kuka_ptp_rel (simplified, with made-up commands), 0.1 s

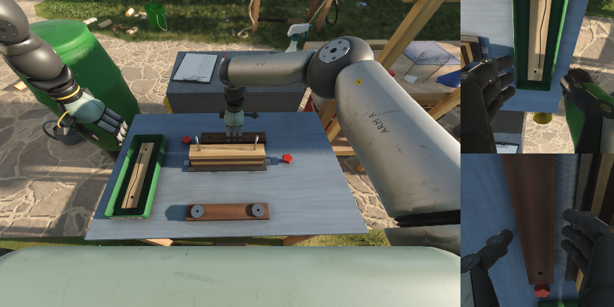R joints 98 -3 -127 59 -61 25 -25, 627 -14 71, 0 0 -100, -100 -2 0, 64, tips 0 -41 144, 23 40 147, 0 40 147, -23 40 147. L joints 137 61 -130 114 -84 19 48, 459 376 253, 0 0 -100, -3 100 0, 60, tips 0 40 145, 23 -38 147, 0 -38 147, -23 -37 147. Torso joints 761. Base. Head 0 56. Camera 127 2 655, 56 0 -83, 0 -100 0

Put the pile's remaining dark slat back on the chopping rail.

R: PTP_REL {A1 -0.40, A2 -0.21, A3 -0.20, A4 -0.50, A5 0.20, A6 -0.01, A7 -0.13}
R: GRIP(64.3)
L: GRIP(60.3)
